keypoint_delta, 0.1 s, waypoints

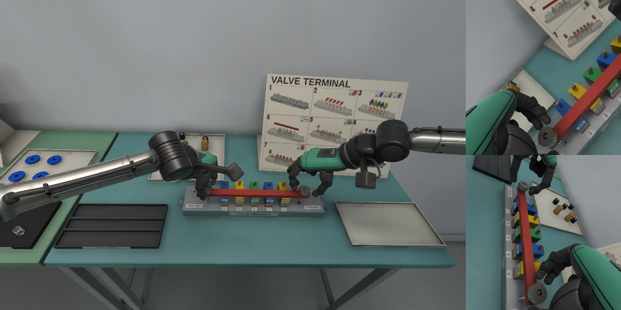R 204 438 357, 1 100 0, -85 0 53, 36, tips 15 21 124, 24 72 126, 6 73 125, -10 40 66, -22 39 59. L -47 441 352, 0 100 -1, -25 -1 -97, 36, tips 15 -21 124, 23 -72 126, 7 -72 125, -10 -40 66, -22 -39 59. Base. Camera 535, 3 68 73, 100 -4 0

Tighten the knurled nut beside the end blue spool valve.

R503501502510501526484500472t500500500m500501500r500500500l500500499 L501501501528499495470499504t500500500i500500500m500500500r500501499l500500499 B500500500
